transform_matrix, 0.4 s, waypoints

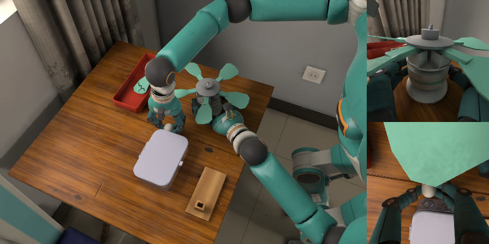R 589 -74 656, 0 1 -100, -99 11 0, 18, tips 0 -18 145, 12 16 147, -12 19 147. L 474 -169 678, 54 -83 -13, -84 -55 0, 68, tips 0 43 145, 12 -42 147, -12 -42 146. Base. Camera 460 447 1451, 9 -56 -82, -99 -9 -4
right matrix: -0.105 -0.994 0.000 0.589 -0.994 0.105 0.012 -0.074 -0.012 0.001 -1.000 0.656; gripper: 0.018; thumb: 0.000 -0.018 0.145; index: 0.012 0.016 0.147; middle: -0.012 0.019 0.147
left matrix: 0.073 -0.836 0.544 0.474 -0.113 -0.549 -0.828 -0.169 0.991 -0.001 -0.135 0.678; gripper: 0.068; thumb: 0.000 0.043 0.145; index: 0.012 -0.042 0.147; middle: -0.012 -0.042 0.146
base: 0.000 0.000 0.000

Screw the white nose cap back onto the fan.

right matrix: 0.262 -0.965 0.003 0.578 -0.965 -0.262 0.015 -0.084 -0.014 -0.007 -1.000 0.744; gripper: 0.003; thumb: 0.000 0.010 0.130; index: 0.012 -0.006 0.136; middle: -0.012 -0.006 0.136
left gripper: 0.054; thumb: 0.000 0.007 0.135; index: 0.012 -0.011 0.140; middle: -0.012 -0.011 0.140
